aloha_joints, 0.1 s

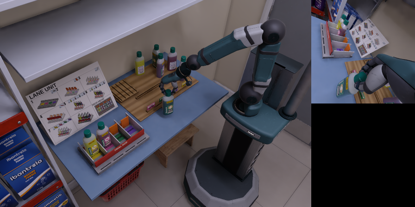R joints 55 -5 136 12 0, 310 -330 1060, 0 0 -100, 57 -82 0, 25, tips 16 26 124, 21 66 126, 4 65 126. Torso joints 647. Base. Camera 1045 350 2022, -47 -50 -72, -73 68 1
[0.959, -0.087, 2.371, 0.212, 0.000, 0.26, 0.016, 0.026, 0.124, 0.021, 0.066, 0.126, 0.004, 0.065, 0.126, 0.647, 0.000, 0.000, 0.000]

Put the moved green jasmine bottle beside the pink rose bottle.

[0.894, -0.027, 2.241, 0.273, -0.003, 0.10, 0.016, 0.042, 0.120, 0.021, 0.054, 0.122, 0.004, 0.059, 0.123, 0.647, 0.000, 0.000, 0.000]
